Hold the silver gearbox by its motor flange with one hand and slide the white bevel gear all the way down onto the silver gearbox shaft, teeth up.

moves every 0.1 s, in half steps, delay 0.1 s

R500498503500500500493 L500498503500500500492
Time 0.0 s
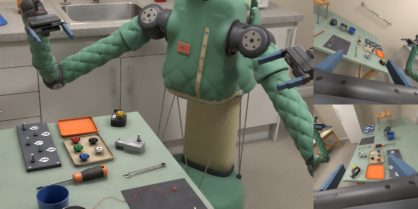C525 R417623624556531423418505442110e388705742 L584619551406527478470470591110e662721595

R503498500501502498500 L495500504500500497500
R505500496504504498487 L485502504501500496485
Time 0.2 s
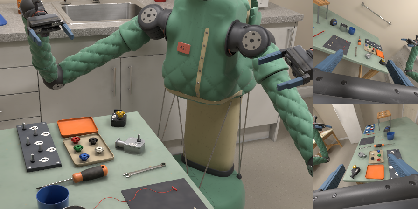C525 R417623624556531423418505442110e388705742 L584619551406528478470470591107e662721595

R510504490509510494500 L465506504500500490500
R516508482513518490493 L442514507502500484492
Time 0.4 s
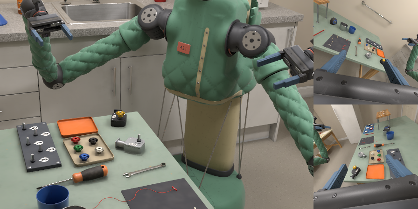C525 R418623623555532423417507444097e388705742 L582619551407530478469471590095e663721595

R520512473518524486500 L422520511502502477500
R526514465523530482493 L404526511504502471492e509440454
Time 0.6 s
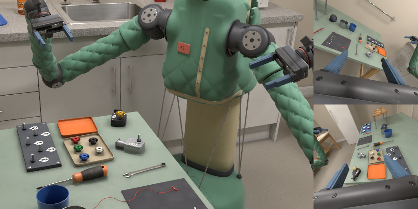C525 R419624620551534421414513451090e387704742 L575621552409536478467472590087e664718593

R530516463527534480500 L394530511504502468500e499428442
R532518461528536479494 L389532512502500467493e484424435
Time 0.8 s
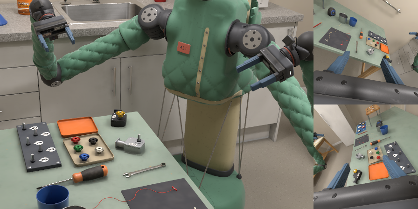C525 R422626616544538419410523462083e386701742 L565624552414546480465474590079e666711588

R532518461528536479500 L392530514502500467500e467426430
R533518460528538479493 L392528514504502468492e441430428
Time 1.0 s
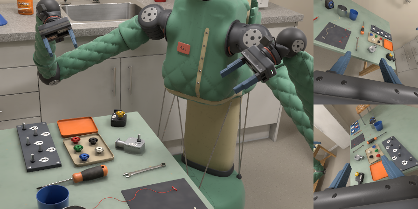C525 R426629612537544418409533476077e384698739 L553628553420556480462478590072e665704582

R533520462530538477500 L390528513505502466500e418440426
R535518464530536477493 L390528513504502468492e394448431
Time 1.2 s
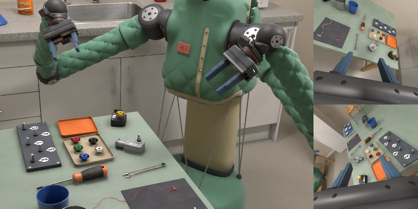C525 R429631607529550418409542493070e383696734 L542632554427566482461481590064e660696575

R535520464530536480500 L390528513502502467500e382458437
R535520464530536480494 L392526514502502467493e382456444
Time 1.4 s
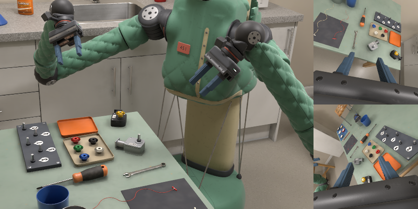C525 R432633603524556421413549509063e383693727 L531635555435574483459484590056e650690567

R534518465528536479500 L394526515504500468500e410430447
R535518466528534479493 L395528514504500468492e433402450
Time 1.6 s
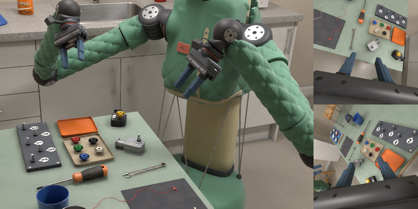C525 R436636599518563424420553526057e383691719 L520638556444582485458488590049e638686561

R538518466528536479500 L399536512503502470500e444392455
R538518466528536479500 L400546510502502471500e443398462
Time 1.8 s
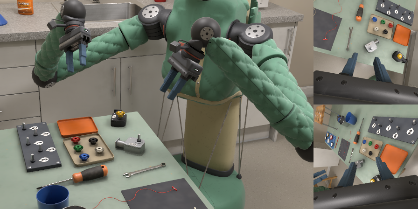C525 R439638595514569429428556541050e385689711 L509642557454588486457492590041e632676556

R536518465528536479500e519476424 L411564508504500475500e450412473
R535516466528534479500e501450446 L424576505503500480500e450450483
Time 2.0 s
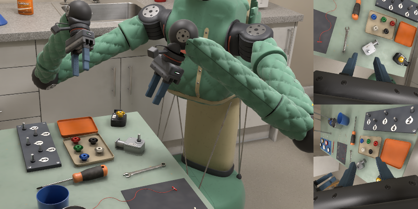C525 R443640592511575435439556555050e387687702 L499648558464592487457496590041e626665552

R533514470526530482500e490436463 L440578503502502484500e450494493
R527512478521526486500e490442473 L453574502501502488500
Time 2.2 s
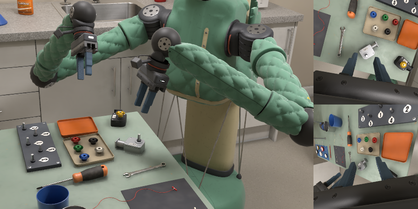C525 R447642588509581442450554568050e387682696 L491656558471595488456498590041e621658550

R522506484516520489500e493452480 L465558504500500493500
R516504489512512491500e497472488 L476540502501500496500
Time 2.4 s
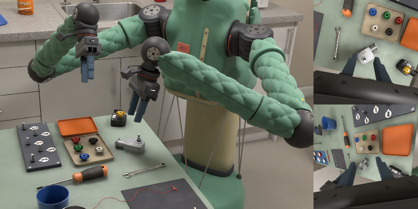C525 R449644585508585447459551576050e386676693 L487664558474596488457499590041e617659550

R509500494506508495500e496478495 L486520502
R507500498504504495500e494480501 L490512503501500498500
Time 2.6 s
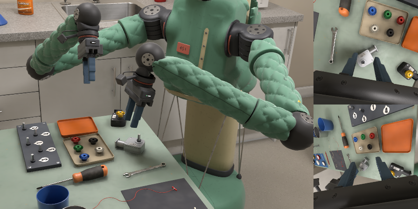C525 R450645584508586450464549579050e385672692 L485668558476596489457500590041e614661550

R504500501501502498500e492484507 L495506504
R503498500501502498500e492484507 L497502500
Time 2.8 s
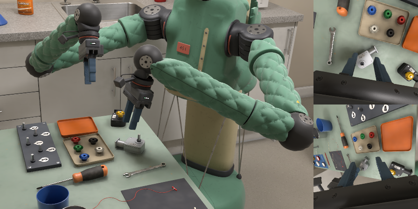C525 R451645584508587451465549580050e385669692 L484669558476597489457500590041e613662550

Re494486505
hold
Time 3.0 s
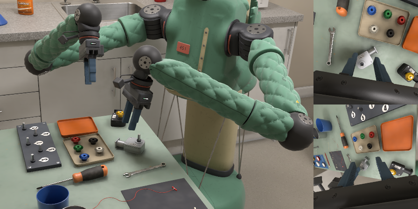C525 R451645583508587451466549581050e384667693 L484669558476597489457500590041e613662550

L500496503
L500496503498500499500
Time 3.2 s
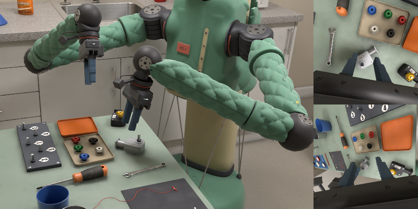C525 R451645583508587451466548581050e383665694 L484670558476597489457500590041e613662550

hold
hold
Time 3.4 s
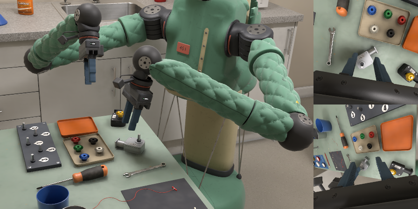C525 R451645583508587451466548581050e383665694 L484669558477597489457500590041e612662550

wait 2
R502494504 L503494502
hold
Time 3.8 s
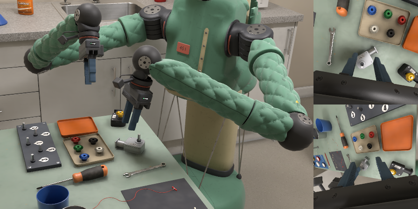C525 R451645583508587451466549581050e383665694 L484669558477597488457500590041e612662550

hold
hold
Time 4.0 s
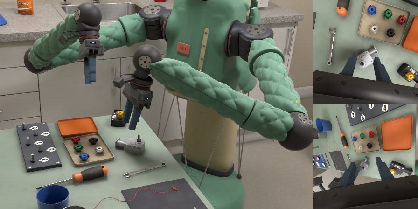C525 R451645584508587451466549581050e383665694 L484669558477597488457500590041e613662550

L494498501500496500500
L488498499500490500500
L478500496500482500500
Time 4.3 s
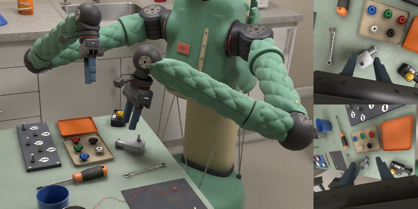C525 R451645584508587451466549581050e383665694 L484669558477597488456500590041e612662550

L470504493500474500500
L457506490500464500500e451494498
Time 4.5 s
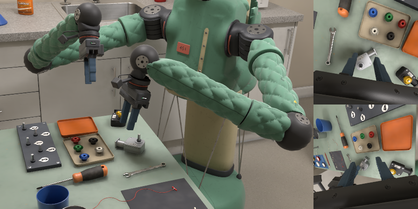C525 R451645584508587451466549581050e383665694 L481669558478597487451500587041e610662550

L450508487500456500500e446470495
L448510486500454500500e442472497
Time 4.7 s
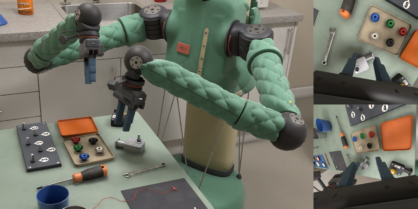C525 R451645584508587451466549581050e383665694 L477670556480597485440500580041e605661550

L448514486499454502500
L456520489499462502500
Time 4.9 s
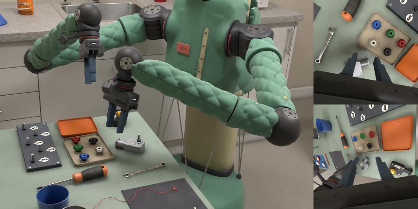C525 R451645584508587451466549581050e383665693 L472672555483597482428500569041e600657549

L464526491499468502500
L476524495500478500500e466506505
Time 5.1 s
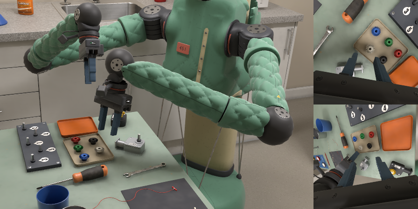C525 R451645584508587451466549581050e383665694 L467674553485597479418500558041e594657550

R504496501 L485516496500484500500e479494502
L491508498500490500500e488484499
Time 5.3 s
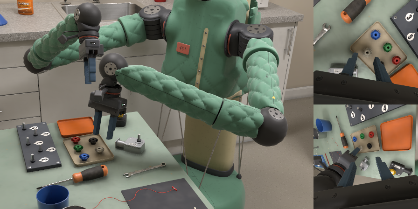C525 R451645584508587451466549581050e383665694 L464677552487597478414500550041e591658550

L496506499e494484498
L498500499499498502500
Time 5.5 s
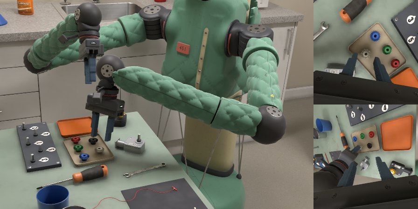C525 R451645584508587451466549581050e383665693 L462679552488597478412500547041e590656550

hold
L500498503
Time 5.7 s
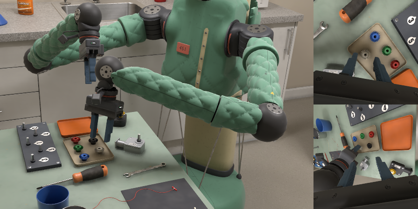C525 R451645584508587451466549581050e383665693 L462679552488597477411500546041e590654550

L502498501
R502498501
hold
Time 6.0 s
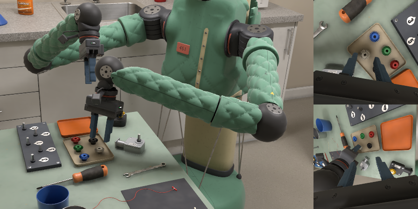C525 R451645584508587451466549581050e383665693 L462679552488597477411500546041e590654550

hold
L502500501500496500500
L502506501500492500500
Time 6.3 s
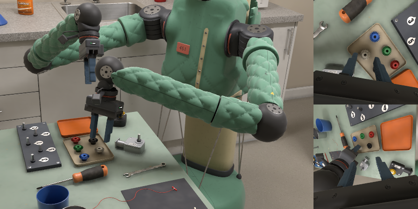C525 R451645584508587451466549581050e383665693 L462679552488597477411500546041e590654550

L502518501500488500500
L501528498500488500500
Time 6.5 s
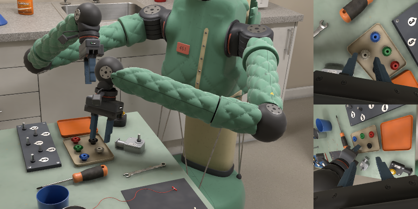C525 R451645584508587451466549581050e383665693 L462680552489597477410500544041e590655550

L501534496500492500500
L501536496500496500500
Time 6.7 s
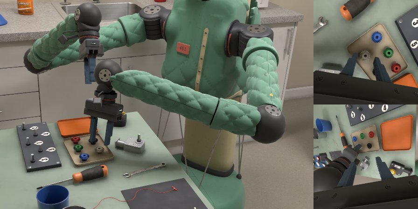C525 R451645584508587451466549581050e383665693 L462683552490597476408500539041e589657550

L501528498
L500520500
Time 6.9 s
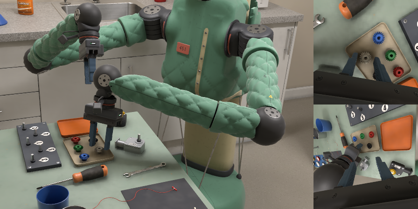C525 R451645584508587451466549581050e383665693 L462687551490597476407500538041e590658550

L502506501
L502500501
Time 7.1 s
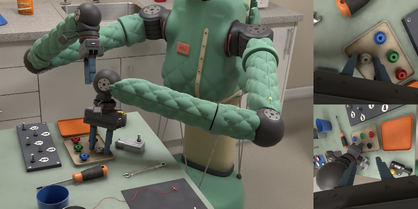C525 R451645584508587451466549581050e383665694 L462689551490597476407500538041e590660551

hold
L502496501500500500479
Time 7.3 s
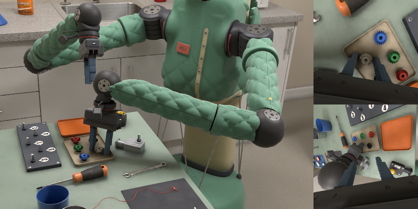C525 R451645584508587451466549581050e383665694 L462690551490597476407500538041e590660551

hold
hold
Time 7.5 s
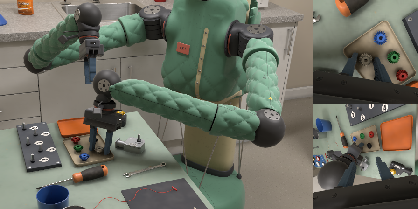C525 R451645584508587451466549581050e383665694 L462690551490597476407500538041e590660551

hold
hold
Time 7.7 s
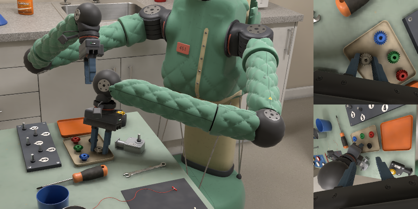C525 R451645584508587451466549581050e383665694 L462690551490597476407500538030e590660551

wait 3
L503488500
L503476500500502500500
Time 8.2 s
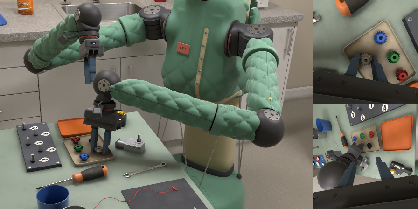C525 R451645584508587451466549581050e383665694 L462690551490597476407500538030e590660551

L503454502500504500500
L508440503500510500500
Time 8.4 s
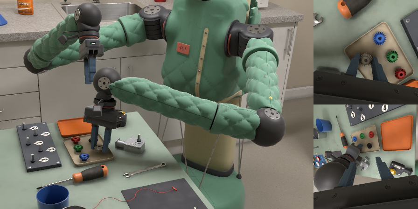C525 R451645584508587451466549581050e383665693 L462687551490597476408500539030e590659550

R506498499503502500500 L526432509500524500500
R510500493505508496500 L544436515500540500500
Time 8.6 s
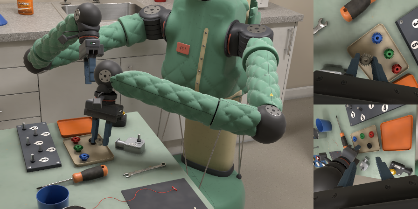C525 R451645584508587451466549581050e383665693 L463681551489597477410500543030e590656550

R518504486512514491500 L557446518500548500500
R526510479518520489500e513480462 L561458518500552500500
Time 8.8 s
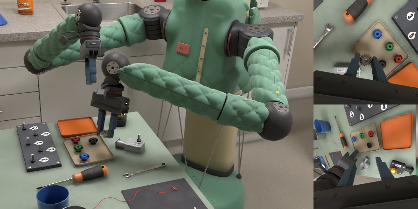C525 R452645583508588453470547583050e384665692 L467674553486597478417500556030e595653549

R533516472524528485500e510454460 L561470518500552500500
R538518469526534482500e511442458 L560478520503552500500
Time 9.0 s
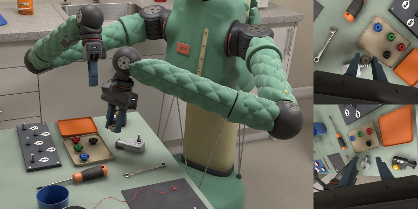C525 R455647580509591459479542588050e385663688 L473671555482597481429501571030e602651548

R541520466530538480500e517450450 L559486522503552500500
R542522464531538478500e521456448 L559494522500552500500
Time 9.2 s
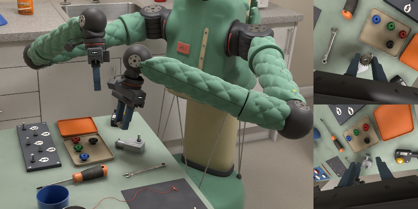C525 R459649577510594467493534594050e386657685 L480669557479597485444500583030e609651548

R542532464530536477500e530486447 L557504520500550500500
R544540465528536479500e535510446 L554504518500548500500
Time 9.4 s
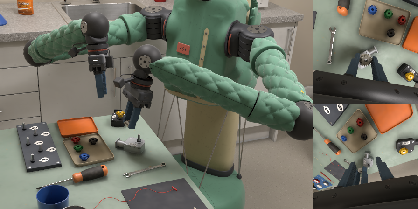C525 R463652573514596476508523597050e388652679 L485669559476597489460500592030e616651549

R543564470526532482500 L547506518501542498500
R539580474521526486500 L536506515501532498500
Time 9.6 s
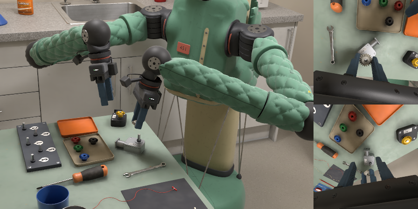C525 R468657569518597484522512597050e391652674 L491670560475597493476500597030e623652549

R528580483513518490500 L523500512500524500500
R517570490508510493500 L516500509500516500500
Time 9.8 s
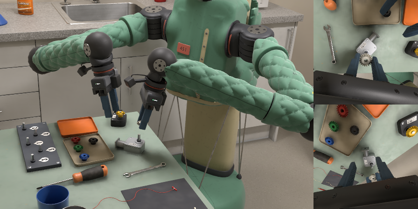C525 R471666566522597489531504595050e394656671 L494671562475597496486500599030e627653550

R511548496504504495500 L510498507500508500500
R508530499501502498500 L506498505500504500500
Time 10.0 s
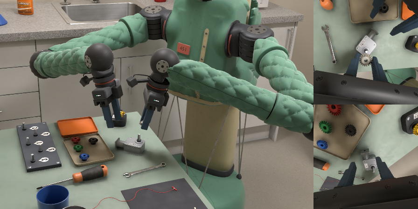C525 R473673565523597491533501594050e395660670 L496671562474597498491500600030e629653550

R506516499500502500500 L503498502500502500500
R503510500500502500500 L500498503500502500500
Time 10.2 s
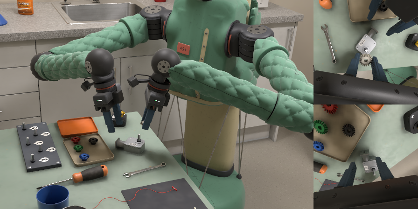C525 R474676565524597491534500594050e396663670 L497671562474597498492500600030e630653551

L500498503
R500500503
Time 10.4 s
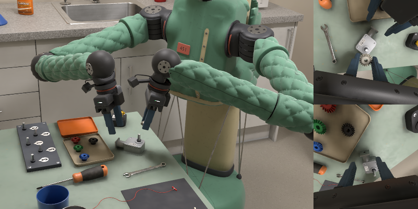C525 R474677565524597491535500594050e396663670 L497671562474597498493500600030e630653551

R500498503
hold
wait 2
